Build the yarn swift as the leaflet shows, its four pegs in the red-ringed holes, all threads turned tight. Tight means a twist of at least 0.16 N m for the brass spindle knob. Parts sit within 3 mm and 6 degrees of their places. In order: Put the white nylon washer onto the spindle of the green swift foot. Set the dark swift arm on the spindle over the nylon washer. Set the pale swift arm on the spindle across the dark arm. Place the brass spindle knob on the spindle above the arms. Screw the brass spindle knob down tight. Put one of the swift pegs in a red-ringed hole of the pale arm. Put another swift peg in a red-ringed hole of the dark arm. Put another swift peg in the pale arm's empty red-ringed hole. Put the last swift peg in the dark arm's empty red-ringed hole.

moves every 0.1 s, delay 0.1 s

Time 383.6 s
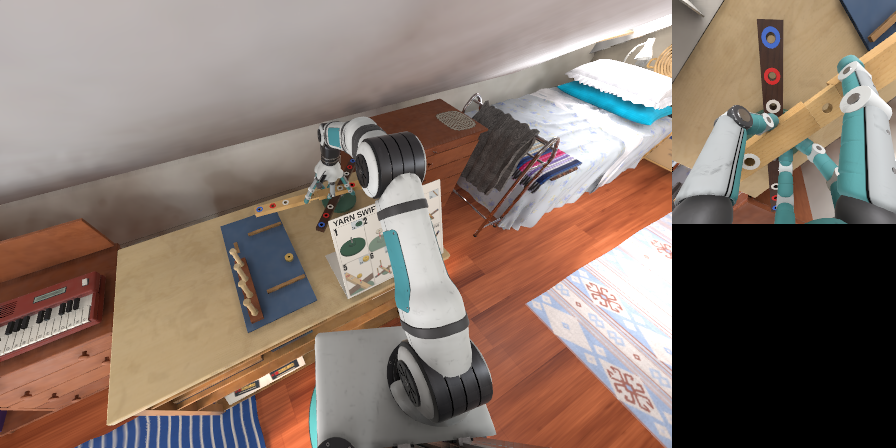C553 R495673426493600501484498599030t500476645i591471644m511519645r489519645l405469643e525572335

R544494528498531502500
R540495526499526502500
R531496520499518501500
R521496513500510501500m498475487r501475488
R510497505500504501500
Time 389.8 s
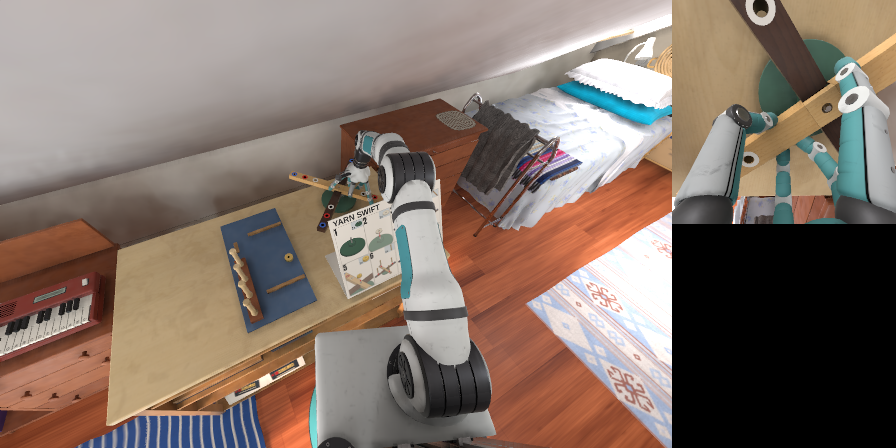C553 R517689440485599503532501595031t500475646i590470645m513518645r486518645l405469643e535587344

hold
hold
R501498499500499500500
hold
R501500499500499500500
R501501499
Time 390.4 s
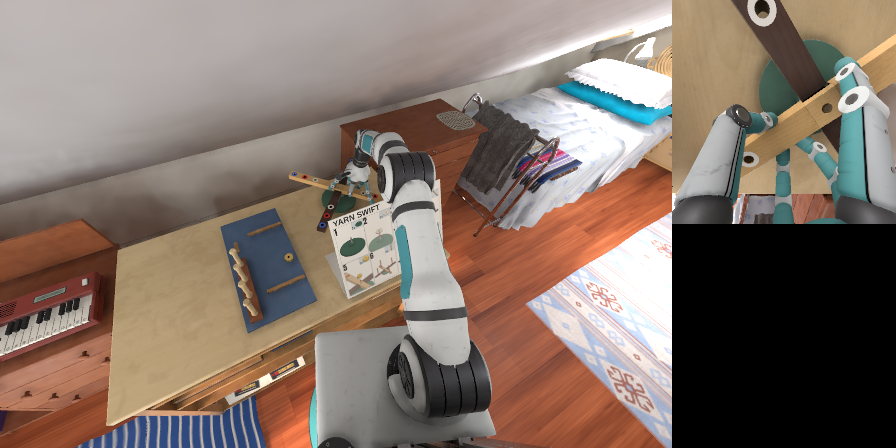C553 R517689440486599503531501595031t500475646i590470645m514518645r486518645l405469643e535587344

R501501499
R501500499
R502500498
hold
R501499499
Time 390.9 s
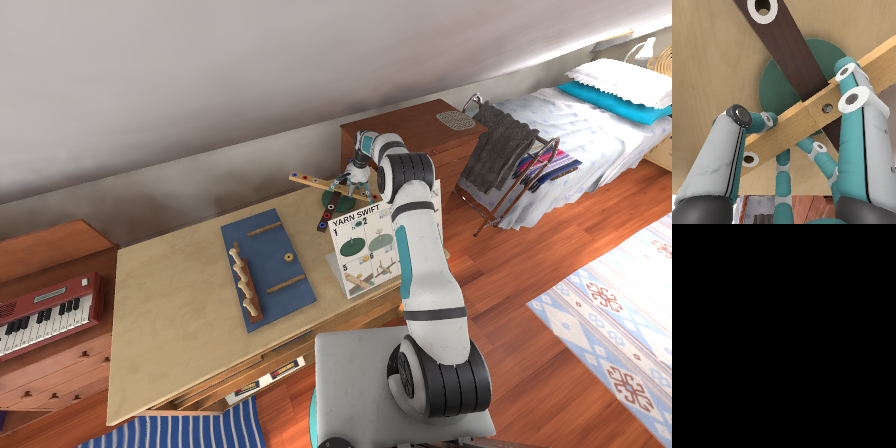C553 R517690440486599503531501595031t500475646i590470645m514518645r486518645l405469643e535587344

R500499500
hold
R500499499
R500498498
R501498497
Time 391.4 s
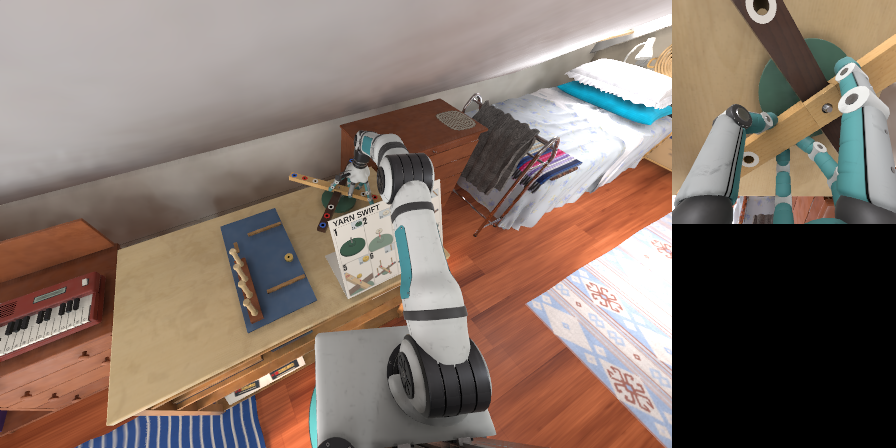C553 R517690440486599503531501595031t500475646i590470645m514518645r486518645l405469643e535588345

R501499498500500500500
R501500499
R501501499499499498500
R501501499499499497500
R500503499499500497500
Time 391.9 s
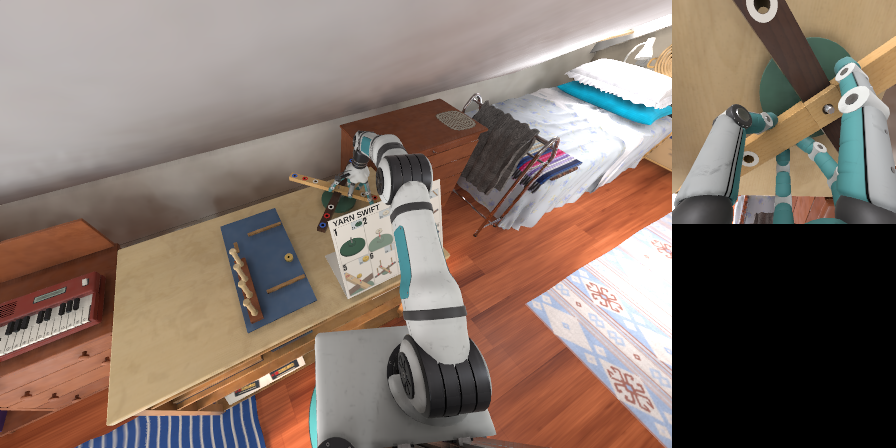C553 R517691440489599502531502595031t500474646i590470645m514518645r486518645l405469643e534589345

R500504499499500498500
Rt500533477m506476490r495476490
hold
hold
R501497499501500502500
